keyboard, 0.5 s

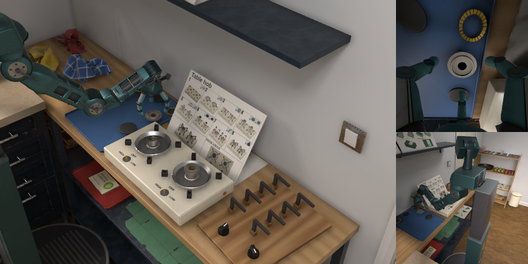R -198 1275 1747, 0 100 0, 19 0 -98, 101, tips 0 -59 153, 51 30 152, -51 29 153. Base. Camera 1343, 0 63 78, 100 0 0

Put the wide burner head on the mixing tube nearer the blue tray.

> a1 f9 w1
